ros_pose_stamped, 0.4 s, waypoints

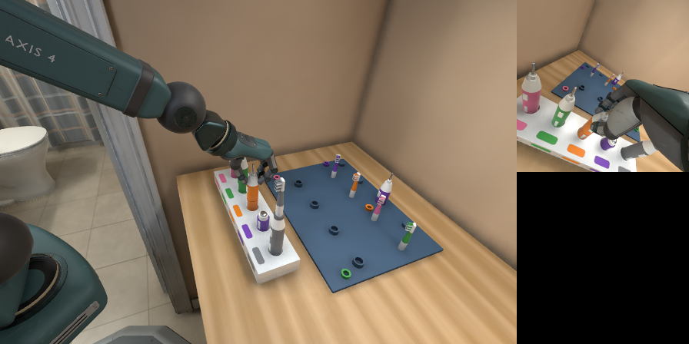R 440 -238 130, 16 7 -99, 69 -72 6, 16, tips 15 29 124, 21 59 126, 4 61 124. Base. Camera 53 -459 485, 70 38 -61, 49 -87 2
pose: {position: {x: 0.4399, y: -0.2384, z: 0.1297}, orientation: {x: -0.923, y: -0.375, z: -0.085, w: 0.001}}
gripper: {position: 0.0161}
thumb: {thumb_x: 0.0149, thumb_y: 0.0293, thumb_z: 0.1240}
index: {index_x: 0.0214, index_y: 0.0593, index_z: 0.1259}
middle: {middle_x: 0.0041, middle_y: 0.0614, middle_z: 0.1244}
base: {forward: 0.0000, left: 0.0000, turn_left: 0.000}

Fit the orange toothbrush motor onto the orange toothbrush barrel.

pose: {position: {x: 0.4395, y: -0.2377, z: 0.1147}, orientation: {x: -0.923, y: -0.375, z: -0.085, w: 0.002}}
gripper: {position: 0.0003}
thumb: {thumb_x: 0.0179, thumb_y: 0.0593, thumb_z: 0.1120}
index: {index_x: 0.0204, index_y: 0.0403, index_z: 0.1179}
middle: {middle_x: 0.0041, middle_y: 0.0514, middle_z: 0.1204}
